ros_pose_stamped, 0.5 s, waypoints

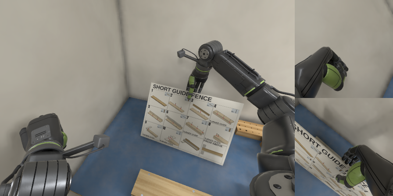R 471 -453 1045, -28 38 -88, 68 -57 -46, 43, tips 15 18 124, 21 78 125, 5 74 125, -12 74 122, -29 72 109. L 439 73 1117, 57 7 -82, -81 -11 -57, 0, tips 21 -44 80, 17 -48 124, 6 -44 75, -10 -40 66, -22 -38 59. Base. Camera 99 -42 1448, 69 -35 -63, -45 -89 0
right_pose: {position: {x: 0.4711, y: -0.4529, z: 1.0447}, orientation: {x: -0.885, y: -0.397, z: 0.050, w: 0.237}}
right_gripper: {position: 0.0433}
right_thumb: {thumb_x: 0.0153, thumb_y: 0.0176, thumb_z: 0.1240}
right_index: {index_x: 0.0207, index_y: 0.0783, index_z: 0.1245}
right_middle: {middle_x: 0.0046, middle_y: 0.0735, middle_z: 0.1254}
right_ring: {ring_x: -0.0118, ring_y: 0.0737, ring_z: 0.1217}
right_little: {little_x: -0.0285, little_y: 0.0723, little_z: 0.1094}
left_pose: {position: {x: 0.4385, y: 0.0727, z: 1.1172}, orientation: {x: -0.719, y: 0.627, z: -0.200, w: 0.223}}
left_gripper: {position: 0.0000}
left_thumb: {thumb_x: 0.0212, thumb_y: -0.0443, thumb_z: 0.0804}
left_index: {index_x: 0.0174, index_y: -0.0476, index_z: 0.1241}
left_middle: {middle_x: 0.0061, middle_y: -0.0436, middle_z: 0.0747}
left_ring: {ring_x: -0.0098, ring_y: -0.0402, ring_z: 0.0664}
left_little: {little_x: -0.0223, little_y: -0.0385, little_z: 0.0594}
base: {forward: 0.0000, left: 0.0000, turn_left: 0.000}

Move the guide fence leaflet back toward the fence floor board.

right_pose: {position: {x: 0.4755, y: -0.4593, z: 1.0552}, orientation: {x: -0.885, y: -0.397, z: 0.050, w: 0.237}}
right_gripper: {position: 0.0397}
right_thumb: {thumb_x: 0.0146, thumb_y: 0.0196, thumb_z: 0.1241}
right_index: {index_x: 0.0211, index_y: 0.0746, index_z: 0.1254}
right_middle: {middle_x: 0.0046, middle_y: 0.0736, middle_z: 0.1251}
right_ring: {ring_x: -0.0125, ring_y: 0.0752, ring_z: 0.1213}
right_little: {little_x: -0.0276, little_y: 0.0765, little_z: 0.1095}
left_pose: {position: {x: 0.4387, y: 0.0725, z: 1.1172}, orientation: {x: -0.719, y: 0.627, z: -0.201, w: 0.223}}
left_thumb: {thumb_x: 0.0217, thumb_y: -0.0444, thumb_z: 0.0800}
left_index: {index_x: 0.0166, index_y: -0.0472, index_z: 0.1246}
left_middle: {middle_x: 0.0061, middle_y: -0.0430, middle_z: 0.0749}
left_ring: {ring_x: -0.0099, ring_y: -0.0403, ring_z: 0.0667}
left_little: {little_x: -0.0218, little_y: -0.0384, little_z: 0.0601}
